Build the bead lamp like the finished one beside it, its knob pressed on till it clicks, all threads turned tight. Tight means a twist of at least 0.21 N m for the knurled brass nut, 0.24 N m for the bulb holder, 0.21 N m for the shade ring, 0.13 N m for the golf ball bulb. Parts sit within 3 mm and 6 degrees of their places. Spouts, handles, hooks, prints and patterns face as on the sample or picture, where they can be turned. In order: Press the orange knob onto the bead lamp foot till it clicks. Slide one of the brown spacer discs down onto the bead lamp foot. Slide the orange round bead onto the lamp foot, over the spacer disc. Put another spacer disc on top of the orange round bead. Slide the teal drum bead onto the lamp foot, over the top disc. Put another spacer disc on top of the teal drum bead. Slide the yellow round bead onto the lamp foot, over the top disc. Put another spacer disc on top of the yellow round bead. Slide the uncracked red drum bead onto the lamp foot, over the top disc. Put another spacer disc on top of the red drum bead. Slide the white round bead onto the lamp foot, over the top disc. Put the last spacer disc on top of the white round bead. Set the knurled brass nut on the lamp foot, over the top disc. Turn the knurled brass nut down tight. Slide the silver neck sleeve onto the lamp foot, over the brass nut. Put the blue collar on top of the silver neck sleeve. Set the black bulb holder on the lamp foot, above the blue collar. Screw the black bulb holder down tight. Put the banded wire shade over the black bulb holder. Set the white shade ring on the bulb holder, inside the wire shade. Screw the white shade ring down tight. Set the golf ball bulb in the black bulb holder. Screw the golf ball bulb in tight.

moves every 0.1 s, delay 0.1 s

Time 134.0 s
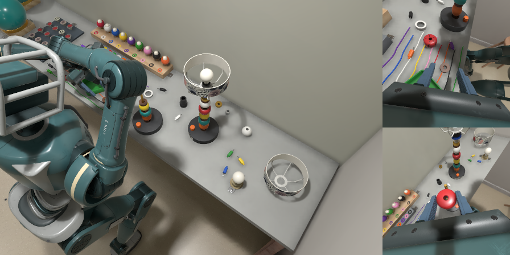C558 R439685415570570513519500402044e458626362 L397742448562570465450501413053e290694453

hold
hold
R511500502
R521500504499501500500
R527501504
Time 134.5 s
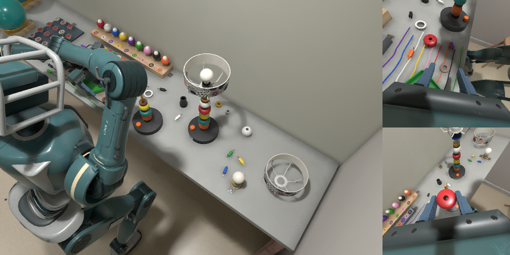C558 R440685415570570514519500402044e459626362 L397742448562570465450501413053e290694453

R526501504
R518505503
R509508501
R502509500
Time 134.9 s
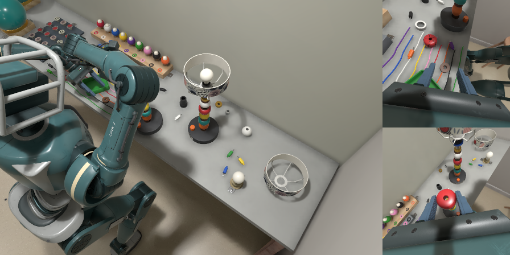C558 R450686417570570512518499402044e465628360 L397742448562570465450501413053e290694453

R500508500
hold
hold
hold
